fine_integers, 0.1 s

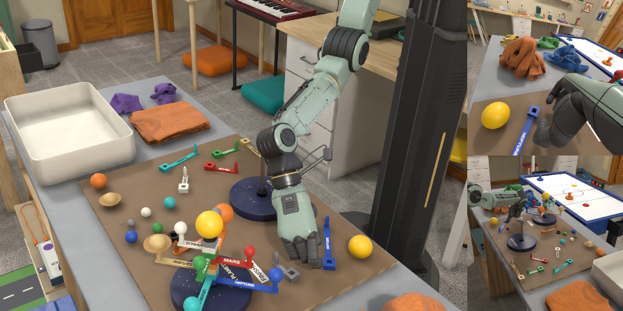R 391 531 802, -37 6 -93, 27 96 -5, 22, tips 22 27 129, 22 85 131, 8 53 89, -13 48 79. Base. Camera 691 1274 1543, -13 -84 -53, -99 16 0
39121,53122,80176,-3943,-27265,-70,2209,2228,2745,12862,2238,8464,13076,796,5264,8915,-1347,4823,7941,0,0,0

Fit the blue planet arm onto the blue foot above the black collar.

38546,53318,79761,-3824,-27281,-45,2225,2250,2709,12885,2231,8457,13080,798,5200,8886,-1350,4822,7952,2,0,0
